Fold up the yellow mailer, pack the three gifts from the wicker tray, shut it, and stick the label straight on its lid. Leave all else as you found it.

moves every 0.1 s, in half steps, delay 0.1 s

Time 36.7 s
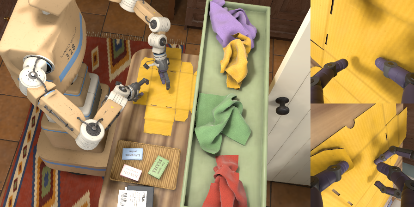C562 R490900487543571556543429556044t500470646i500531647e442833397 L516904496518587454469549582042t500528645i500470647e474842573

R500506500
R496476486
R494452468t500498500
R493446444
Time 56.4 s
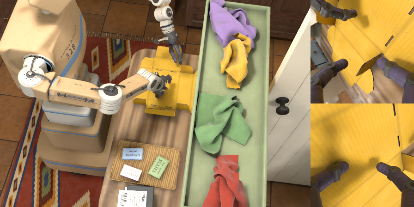C562 R516905492529587540550450571043t500471645i500530647e459822429 L526892524532569435470572563045t500531646i500470647e464848609

L415520545496494500500
Rt500480504 L415520543496494500500
L415520543496494498500
L415520543498494498500
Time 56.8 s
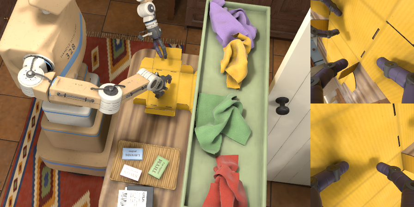C562 R516904492529587540550450571043t500471645i500530647e459822429 L508895534536568436467574559045t500531646i500470647e449851625

Rt500480503 L437514533498496500500
L472506512
hold
hold
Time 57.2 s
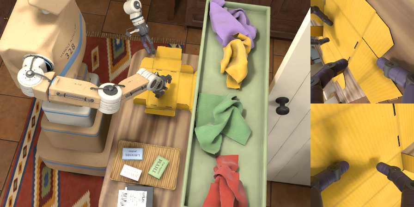C562 R516904492529587540550451571043t500471646i500530647e459822429 L498897540538567436466574557045t500531646i500470647e442851631

hold
hold
L500528500
Rt500481502 L500548500
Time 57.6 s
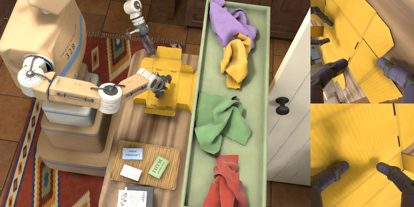C562 R516904492529587540550451571043t500471646i500530647e459822429 L498900540537567436466574558045t500531646i500470647e442851631

L500536494
L498516488
L496506482
L494502478t500503501
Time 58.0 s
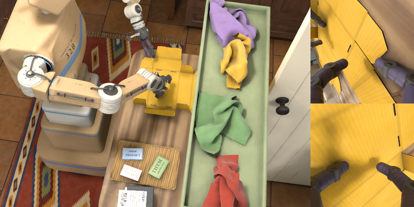C562 R516904492529587540550451571043t500471645i500530647e459822429 L498904538538567436466574558043t500529645i500470647e441854629

Rt500481503 L494498480500502500500t500503501
L496492484500504502500t500503501
L496490486
L496488488498502502500
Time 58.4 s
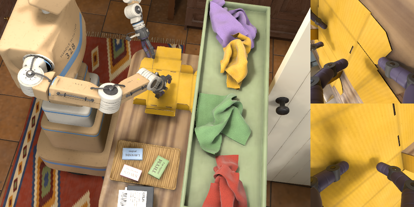C562 R516904492528587540550451571043t500471645i500530647e459822429 L498902537537568437467573559049t500535646i500470647e443854628

Rt500482503 L494486488500504502500t500496500
L496484486t500495500
L494480482500504502500t500494500
L494476478500504502500t500493499
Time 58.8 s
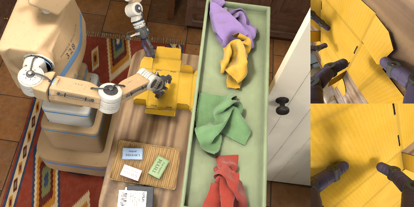C562 R516904492528587540550451571043t500471645i500530647e459822429 L498899536535569437467572561050t500536647i500470647e445853627

L494474474500506502500t500492499
L494474468500506502500t500491499
L493476460500508502500t500492499
Rt500483503 L493480454498508502500t500494500
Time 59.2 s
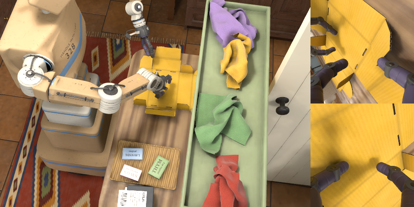C562 R516904491529587540550451571043t500471645i500530647e459822429 L497892531531571437470570565042t500528645i500470647e452850623

L493488450498508500500
L493496452498506500500t500501501
L493502456498504500500t500504501
L493508456t500504501
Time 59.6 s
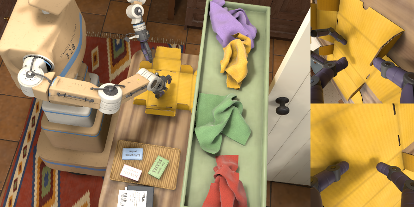C562 R516905491528587540550451571043t500471645i500530647e459822429 L496890522528571435472570565040t500526646i500470647e457851617

L491514452500502500500t500504501
Rt500483504 L491522452t500504501
L493528462t500503500
L494536472
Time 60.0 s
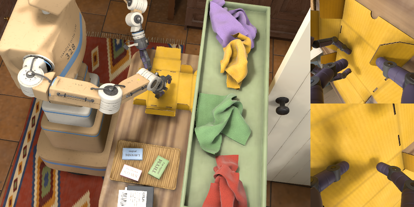C562 R516905491528587540550451571042t500472645i500530647e459822429 L494895511526571435473570566044t500531647i500470647e459856608

L496538478t500502500e494516486
Rt500482503 L496538482
L498522492t500501500
L498506500
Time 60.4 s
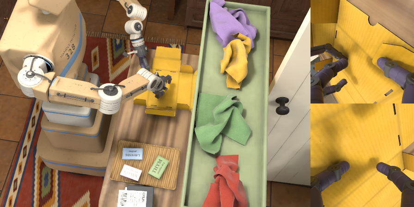C562 R516904491528587540550451571042t500472645i500530647e459822429 L493901508527571435473570566044t500530646i500470647e457859605

L500478514
L504452532t500502500
L507446556
Rt500481502 L509452570
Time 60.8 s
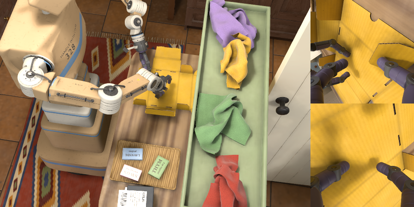C562 R516904491528587540550451571042t500472645i500530647e459822429 L494894513527571435473571565046t500532646i500470647e459856608

L507470550t500499500
hold
hold
Rt500482503
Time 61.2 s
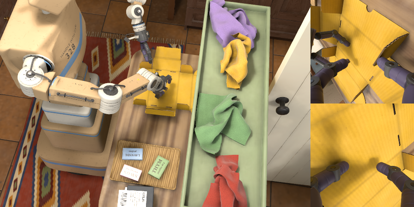C562 R516905491528587540550451571043t500471645i500530647e459822429 L495889521527571435473571566045t500531646i500470647e458851616

Rt500485503i500499500 Lt500499500i500501500
R496506500t500506503i500488500 L496492502506504498500t500488500i500511500
R496484500t500508502 L494478508516508494500t500491498i500513497
R496474500t500504501i500496500 L492480510524512494500t500496500i500505500e544454479
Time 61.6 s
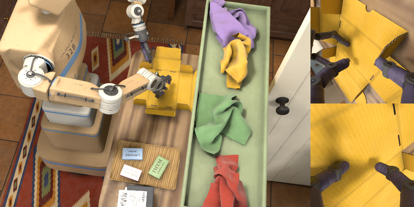C562 R516904491528587540550451571036t500473647i500525647e459822429 L495887521526573437475569568034t500525646i500474647e459850615

R496478500t500512496i500486496 L490494506528516492500t500498500i500502500e548446471
R492496510502494498500t500520491i500473488 L488504504530516492500t500488497i500516495e547446463
R492508524504486498500t500506498i500493498 L490508504532516492500t500496501i500502501e545448457
R491512534506480496500t500508498i500489496 L490508504532516492500t500492498i500513496e541448451
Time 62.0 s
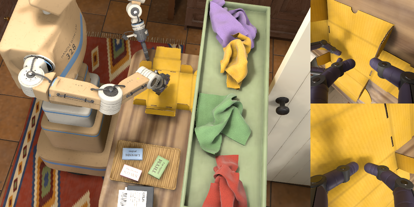C562 R515901494527586543546449573000t500490641i500504641e459821428 L493887523525584452490552585012t500515644i500487644e470837608

R489512538506478496500t500491505i500514506 L490510504532516490500t500504502i500494503e537448447
R490518526506484496500 L488510502532516490500e535446443
R494522510t500492503 L488510502532516492500e531442440
R494528500 L488510502534516491500e529432436
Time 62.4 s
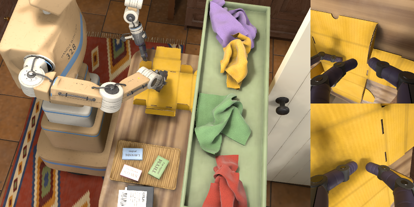C562 R514905500524584549536445575018t500482646i500516646e459824431 L491889525527591469504531595020t500519646i500483646e478826597

R494530494500500500500 L488510502532516492500e521436432
R494526494 L492508504524512494500i500499500e513450452
R496518498t500493503
Rt500489504 L498504502
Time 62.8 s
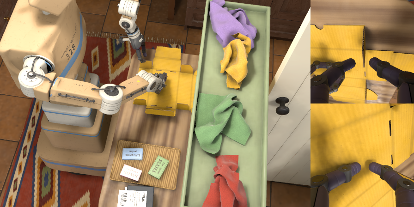C562 R513908499524584549536445575011t500491642i500518646e459826430 L490890526529594482513514598021t500519646i500481647e481816587

Rt500486505
Rt500484506
Rt500483507
Rt500481507 L498506498t500495500i500505500
Rt500480507 L496526498e498502490
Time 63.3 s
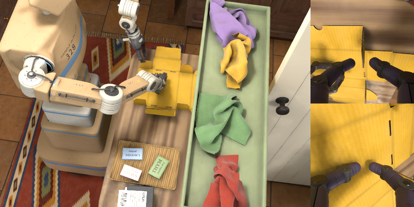C562 R513907499524584549536445575013t500489643i500518646e459826430 L490890526529594482513514598021t500519646i500481647e481817587

Rt500479507 L494542496502498500500t500495500i500505500e502500488
Rt500478507 L496536498t500495500i500505500e500502488
Rt500477507 L496524500t500495500i500505500e500500496
Rt500475506 L498516500t500495500i500505500e500496498
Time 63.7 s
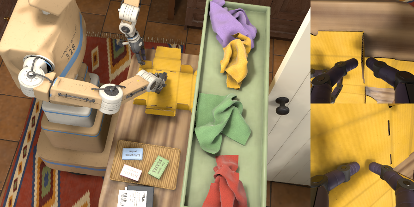C562 R514907499524583550536445575014t500488644i500518646e459825431 L489896525529594484512513598010t500513646i500486647e481817585

Rt500475506 Lt500495500i500506500e500492498
Rt500473506 L500504500t500495500i500506500e500488498
L498504500t500499499i500502499e502484500
Rt500473506 Lt500493496i500511494
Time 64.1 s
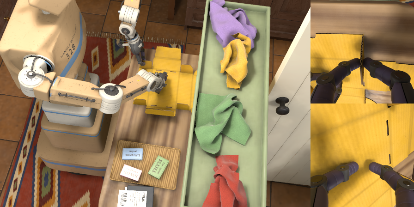C562 R514907499524583550536445575016t500486644i500518646e459825431 L489898525529594484512513598000t500507647i500491648e481815584

L502502500t500487493i500520489
Rt500473506 L510494496t500484491i500525486e500484496
Rt500473506 L520486492i500524487e502474498
Rt500472506 L536484491
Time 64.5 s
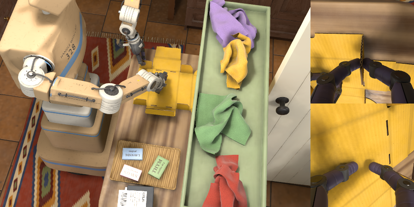C562 R514906500524583550536445575016t500485644i500518646e459825431 L491898524529594484512513598000t500507645i500493646e481813583

L548486493
L558492491
Rt500472506 L562502491
L558516493
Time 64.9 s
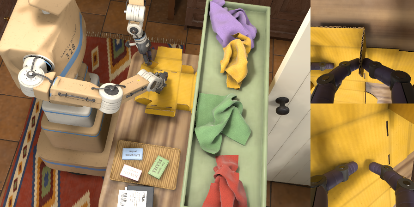C562 R514906499525583550536445575017t500485644i500518646e459825431 L501895523528595484512513598000t500506644i500493646e481811583

L550526495
Rt500471505 L538530495
L526530498
L514524498
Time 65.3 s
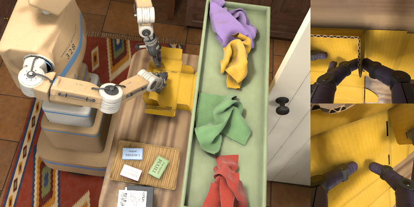C562 R514906499525583550536444575017t500485644i500518646e459825431 L511899521528594483512514598000t500506644i500492646e481815582

L504516500
L500512500
hold
hold
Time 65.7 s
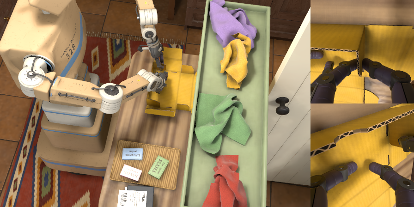C562 R514906500525583550536444575017t500484644i500518646e459825431 L512901521529594483512514598000t500506644i500492646e481816581

L496506500t500487494
L490500502t500494498i500512495
L488488502t500501500i500500501
Rt500471506 L502456500t500502500i500498500
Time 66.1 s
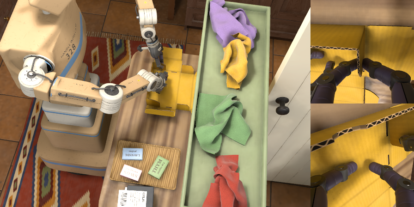C562 R514906500525583550536444575017t500484644i500518646e459825431 L511899522529594483512514598000t500507645i500492647e481815582

L526428498t500504499i500496499
L556434493500498496500t500510500i500490499
L576462491500498492500t500510501
L592482491498498490500
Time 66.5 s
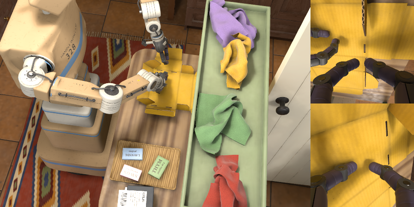C562 R514906500525583550536444575018t500484645i500518646e459825431 L520888521531594483512514598012t500514645i500486646e481808581

L596498493498500490500t500503501
L588516493498500490500
L572528493500498490500
Rt500472505 L542520495500498492500t500501500
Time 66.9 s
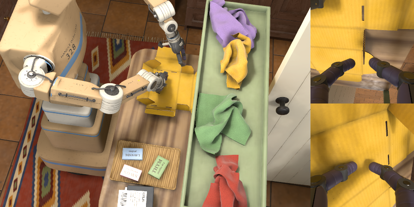C562 R514906500525583550536444575018t500484644i500518646e459825431 L540888519536592482512514598021t500519646i500481646e481810572

hold
hold
Rt500472506 L498502500
hold
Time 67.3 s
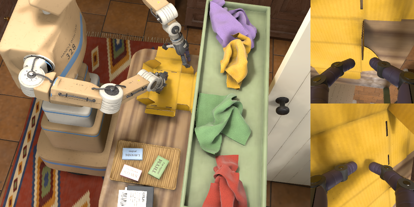C562 R514906500525583550536444575018t500484644i500518646e459825431 L544890518539591483512514598022t500519646i500481646e480812568

hold
L500526498500502500500t500495500i500504500
L504546496500504500500
L502540498500504500500i500504500
L498526498t500495500i500505500
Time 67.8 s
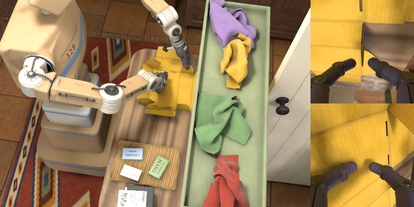C562 R514906500525583550536444575018t500484645i500518646e459825431 L545896518538591482514514598015t500515646i500484646e480816566

L498516500
Rt500473505 L498508500500500498500t500495500i500505500
Lt500495500i500505500
L498504502t500495500i500505500
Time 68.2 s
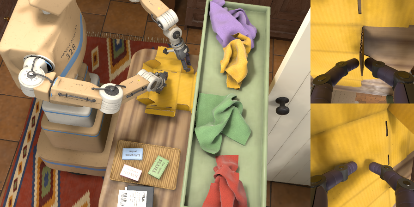C562 R514906500525583550536444575018t500484645i500518646e459825431 L545899518539590482514514598005t500510646i500489647e480818566

Lt500495500i500505500
L496500500t500498499i500504498
L486494498500500502500t500492496i500514493
L476488498500500504500t500486492i500522488
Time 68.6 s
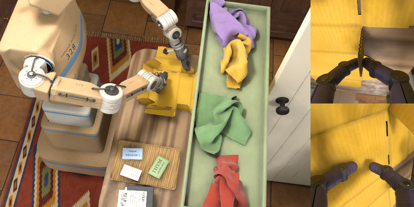C562 R514906499525583550536444575017t500484644i500518646e459825431 L544898518539590482514514598000t500508646i500491647e480818566

L462484503500500504500t500484491i500524487
Rt500472506 L450486505500502506500t500483491i500524487
L442492507500502508500e504478530
L438502507502502508500e502486526
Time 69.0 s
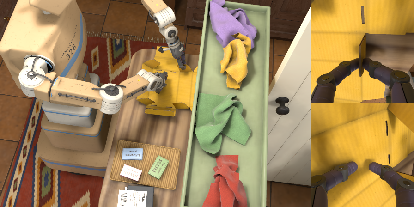C562 R514906500524583550536445575017t500484644i500518646e459825431 L537896518536592482514514598000t500506646i500493646e481814573

L438514509502502508500
L446524507500502510500
L458528505
L468528504502500508500
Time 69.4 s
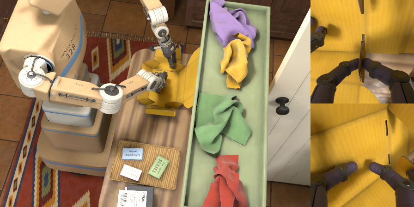C562 R514906500524583550536445575017t500484644i500518646e459825431 L526898520532593482514514598000t500506645i500493646e481815578

L478524502
L486516500
hold
hold
